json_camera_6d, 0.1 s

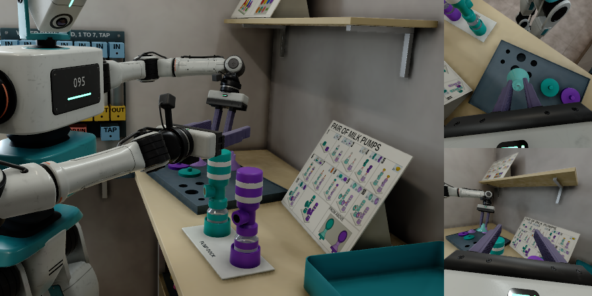R 8 -42 1055, 53 -19 83, 85 16 -51, 90. L -12 -18 1545, -21 97 -8, -88 -16 44, 29. Base. Camera 529, 3 -97 -25
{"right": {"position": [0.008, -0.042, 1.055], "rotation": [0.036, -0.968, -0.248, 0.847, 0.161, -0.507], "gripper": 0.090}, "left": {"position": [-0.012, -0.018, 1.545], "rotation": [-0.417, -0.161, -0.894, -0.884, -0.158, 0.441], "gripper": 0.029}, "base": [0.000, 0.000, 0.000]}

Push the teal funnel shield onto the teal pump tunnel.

{"right": {"position": [0.008, -0.042, 1.055], "rotation": [0.036, -0.968, -0.248, 0.847, 0.161, -0.507], "gripper": 0.090}, "left": {"position": [-0.004, -0.024, 1.490], "rotation": [-0.385, -0.314, -0.868, -0.878, -0.165, 0.449], "gripper": 0.018}, "base": [0.000, 0.000, 0.000]}
